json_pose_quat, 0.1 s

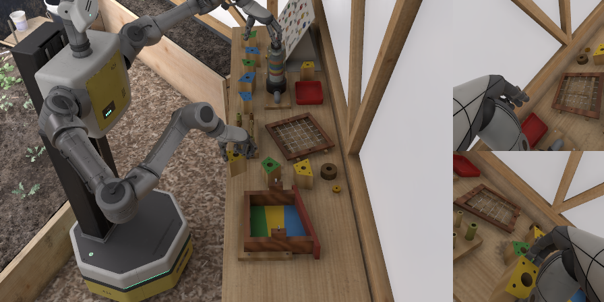R 624 -65 144, 0 1 -100, 87 50 0, 55, tips 12 13 134, 26 84 135, 7 83 135, -11 46 61. L 565 371 311, 0 0 -100, -100 0 0, 104, tips 9 10 133, 25 -112 135, 6 -113 135, -11 -113 131. Base. Camera 1085 -1140 1268, -31 66 -69, 93 36 -7
{"right": {"position": [0.624, -0.065, 0.144], "rotation": [0.003, -0.501, -0.866, -0.001], "gripper": 0.055, "thumb": [0.012, 0.013, 0.134], "index": [0.026, 0.084, 0.135], "middle": [0.007, 0.083, 0.135], "ring": [-0.011, 0.046, 0.061]}, "left": {"position": [0.565, 0.371, 0.311], "rotation": [0.002, 0.707, -0.707, 0.000], "gripper": 0.104, "thumb": [0.009, 0.010, 0.133], "index": [0.025, -0.112, 0.135], "middle": [0.006, -0.113, 0.135], "ring": [-0.011, -0.113, 0.131]}, "base": [0.000, 0.000, 0.000]}

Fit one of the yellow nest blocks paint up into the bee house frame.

{"right": {"position": [0.617, -0.099, 0.171], "rotation": [0.003, -0.504, -0.864, 0.000], "gripper": 0.040, "thumb": [0.013, 0.036, 0.130], "index": [0.025, 0.072, 0.134], "middle": [0.006, 0.072, 0.132]}, "left": {"position": [0.565, 0.370, 0.311], "rotation": [0.001, 0.707, -0.707, 0.000]}}
